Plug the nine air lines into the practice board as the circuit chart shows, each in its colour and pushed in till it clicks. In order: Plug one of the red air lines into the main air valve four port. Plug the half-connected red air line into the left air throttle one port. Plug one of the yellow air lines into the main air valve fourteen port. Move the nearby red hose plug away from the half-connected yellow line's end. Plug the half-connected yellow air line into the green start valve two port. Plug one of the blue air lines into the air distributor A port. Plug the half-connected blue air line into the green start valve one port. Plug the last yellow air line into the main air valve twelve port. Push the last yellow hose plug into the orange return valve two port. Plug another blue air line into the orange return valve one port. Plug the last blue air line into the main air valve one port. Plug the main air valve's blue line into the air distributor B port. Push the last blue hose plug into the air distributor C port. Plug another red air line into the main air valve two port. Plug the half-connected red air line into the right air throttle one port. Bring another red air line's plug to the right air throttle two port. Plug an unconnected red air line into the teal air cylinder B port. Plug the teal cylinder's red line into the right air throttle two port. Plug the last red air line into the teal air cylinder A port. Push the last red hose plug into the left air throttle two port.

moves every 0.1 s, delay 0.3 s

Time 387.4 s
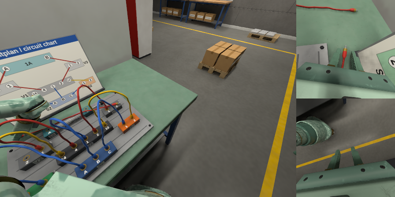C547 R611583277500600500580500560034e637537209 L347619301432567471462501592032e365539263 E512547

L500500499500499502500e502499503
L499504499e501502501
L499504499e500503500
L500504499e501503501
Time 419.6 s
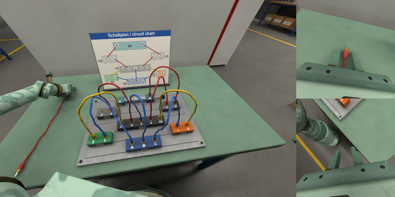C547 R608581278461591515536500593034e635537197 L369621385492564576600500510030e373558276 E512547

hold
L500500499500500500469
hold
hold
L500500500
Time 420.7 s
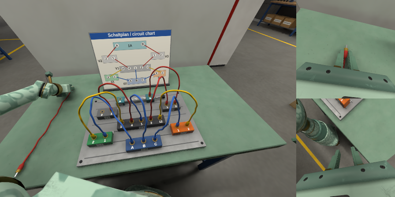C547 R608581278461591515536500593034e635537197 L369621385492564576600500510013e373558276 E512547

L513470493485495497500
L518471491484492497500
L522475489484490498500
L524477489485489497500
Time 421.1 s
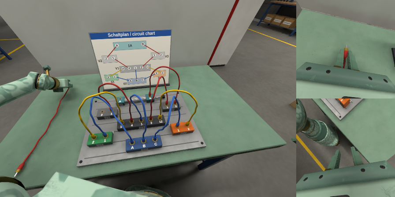C547 R608581278461591515536500593034e635537197 L371611384492576565599499512013e373552278 E512547

L525477489485489496500
L526479489485489496500
L528482489485489495500
L529484488486489494500
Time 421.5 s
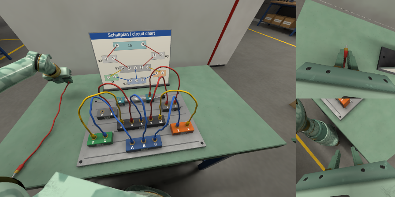C547 R608581278461591515536500593034e635537197 L381600379488589545596499527013e376549285 E512547

L530487487486489494500
L531491487486489494500
L533493488487489493500
L534495487487488492500
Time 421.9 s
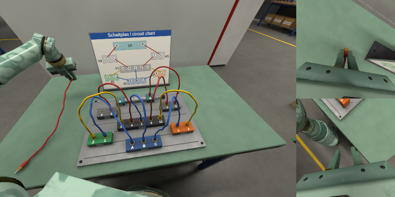C547 R608581278461591515536500593034e635537197 L393593374490597523590499543013e382546293 E512547

L534497486487488492500
L535499486488489492500
L536499487489489491500
L536499488489489490500
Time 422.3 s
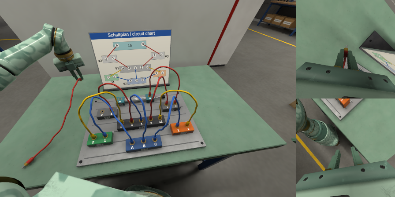C547 R608581278461591515536500593034e635537197 L407590369499600502581500559013e388545300 E512547

L535499488489489489500
L535499487490489489500
L536500487491488489500
L536501488491488489500
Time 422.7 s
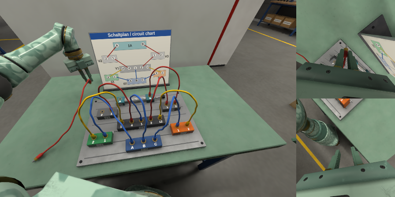C547 R608581278461591515536500593034e635537197 L423590363514598486570500572013e393547304 E512547

L535502489491489488500
L535504490492489487500
L534507491493489487500
L533511491493489487500
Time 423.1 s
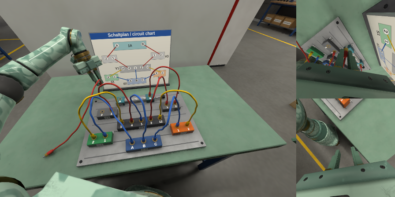C547 R608581278461591515536500593034e635537197 L440590358534591477556500583013e395553304 E512547

L530515492494490488500
L519518495497493492500
L508518497499496497500e504518494
L503511499499499499500
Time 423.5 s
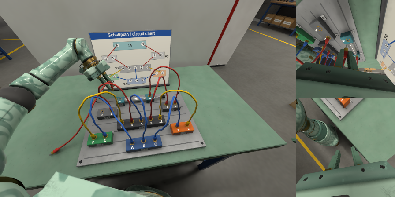C547 R608581278461591515536500593034e635537197 L455594354554580475541500591013e398565302 E512547

hold
hold
hold
L499499499
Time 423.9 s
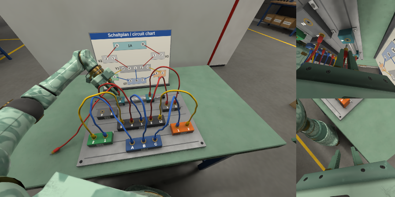C547 R608581278461591515536500593034e635537197 L459601353560576476536501593013e399570300 E512547

L499501499
L500503500
L500504500
L499505499501500501500
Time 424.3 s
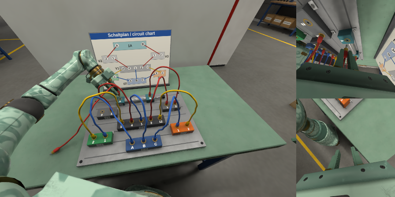C547 R608581278461591515536500593034e635537197 L458601353560577476537500593013e399570300 E512547

L499505499
L500505500
L500505500
L500505500
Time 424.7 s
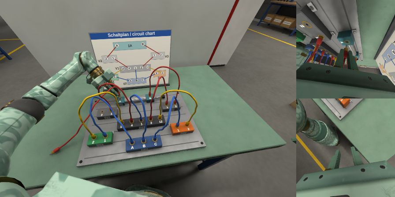C547 R608581278461591515536500593034e635537197 L458603353559577477537500593013e399571300 E512547

L500505499
L500505499
L500504500
hold
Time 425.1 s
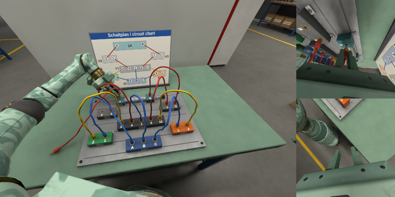C547 R608581278461591515536500593034e635537197 L458605353559577477537500593013e399572299 E512547

hold
L499506500
L499509500
L500511500
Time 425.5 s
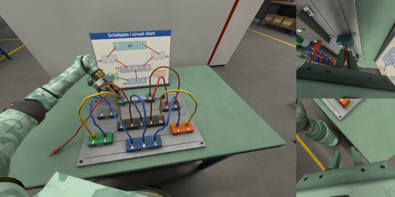C547 R608581278461591515536500593034e635537197 L458606353560577477537500593013e399572300 E512547

L500512500
L500515500
L500517500
L500517500
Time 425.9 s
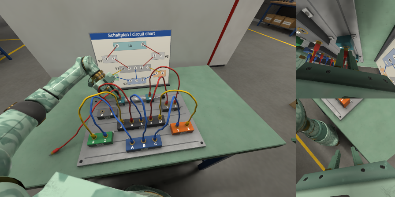C547 R608581278461591516536499593034e635537197 L458608354560576477537499593013e400573300 E512547

hold
hold
L500509500
L500505500
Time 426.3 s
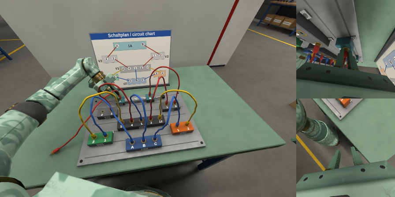C547 R608581278461591516536499593034e634537198 L458609354561576477537499593013e400573300 E512547

L500501500
L499497500
hold
hold
hold
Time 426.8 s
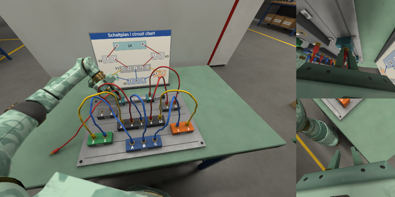C547 R608581278461591515536500593034e635537197 L458609353560577476537500593013e400573299 E512547

L500499499
hold
hold
hold
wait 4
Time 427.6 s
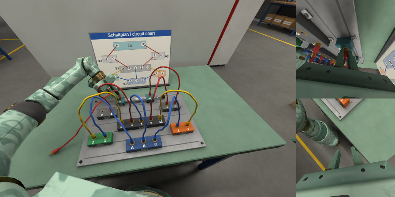C547 R608581278461591515536500593034e635537197 L458609353559577477536500593013e399573299 E512547

L500499499500500500514
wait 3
L498499501
L490491504
L483483506500500501510
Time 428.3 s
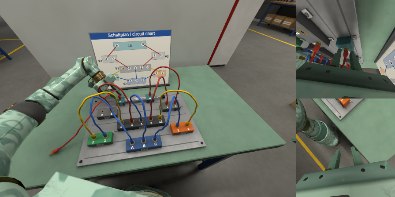C547 R608581278461591515536500593034e635537197 L458608353559577477536500593027e399573299 E512547

L478478504501497503500
L477477501502494506500
L482479494503492509500
L486482488503489511500
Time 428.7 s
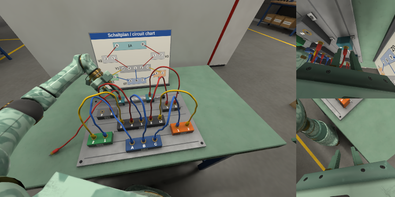C547 R608581278461591515536500593034e635537197 L453604355558578477536500593037e396568299 E512547

L487486485503488512500
L486488485502488513500
L484493484501488513500
L481497483501488512500
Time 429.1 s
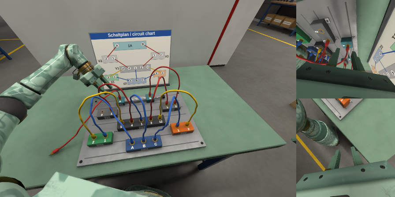C547 R608581278461591515536500593034e635537197 L445595352549587489522500598037e387564293 E512547

L478500482500488512500
L476503482500488513500
L474506481499488513500
L473509480498488512500
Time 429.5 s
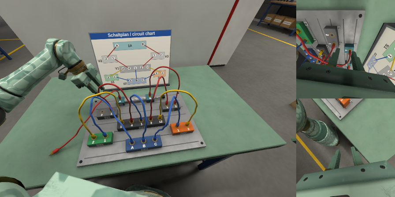C547 R608581278461591515536500593034e635537197 L438592344532595499503500600037e380560287 E512547

L472510480498488512500
L471511479497488513500
L471511478496488513500
L472511477496488512500
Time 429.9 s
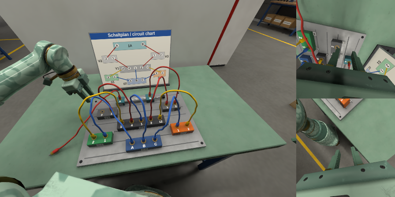C547 R608581278461591515536500593034e635537197 L426595336513599503483500599037e373554279 E512547

L473510475496488512500
L475509473495488512500
L477507471494488512500
L480505467493488512500
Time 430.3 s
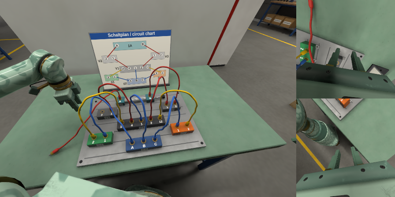C547 R608581278461591515536500593034e635537197 L414600326494600498465500594037e369548272 E512547

L483502463493488511500
L487499459493488511500
L492496454492488511500
L495497451491489510500
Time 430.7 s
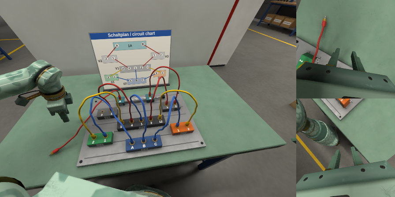C547 R608581278461591515536500593034e635537197 L404603312477597487448500586037e367542267 E512547

L497507455492490509500
L498517465494492507500
L499522480496496504500
L500521493
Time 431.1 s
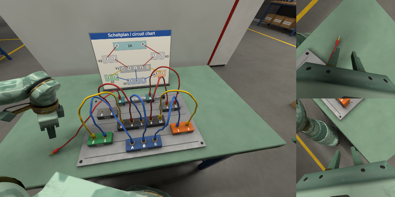C547 R608581278461591515536500593034e635537197 L401603292466590471434499575037e365536263 E512547

L500512499
L500503500
hold
hold
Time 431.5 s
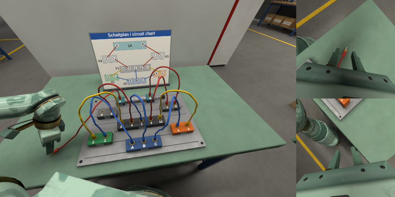C547 R608581278461591515536500593034e635537197 L401611284463586465430499571037e366540264 E512547

L500500500
L500502500
L501505500
L501506500
L500505500500499499500
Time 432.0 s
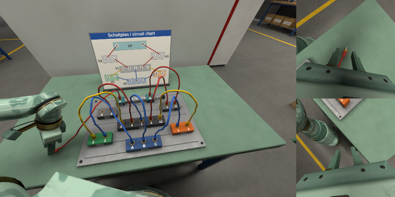C547 R608581278461591515536500593034e635537197 L401612284463586465430499572037e366540264 E512547

L500505500
L500505500
L501505501
L500505501
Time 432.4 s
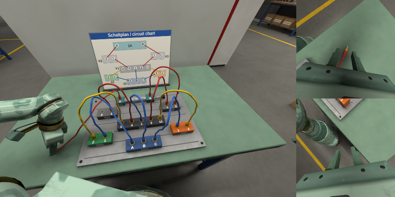C547 R608581278461591515536500593034e635537197 L401614284464587465430500571037e366541264 E512547

L500505500
L500505500
L500505500
L500506499
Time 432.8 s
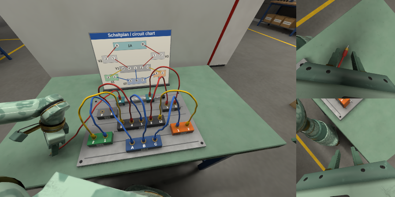C547 R608581278461591515536500593034e635537197 L401617285465587465429500571037e366543265 E512547

L500506499
L500505500
L500505500
L500505500
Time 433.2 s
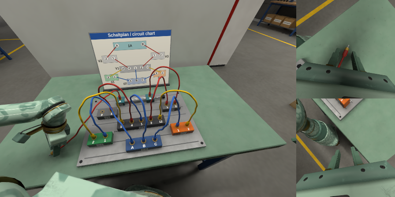C547 R608581278461591515536500593034e635537197 L401619285465587465430500571037e366545265 E512547

L500505500
L500500500
hold
hold
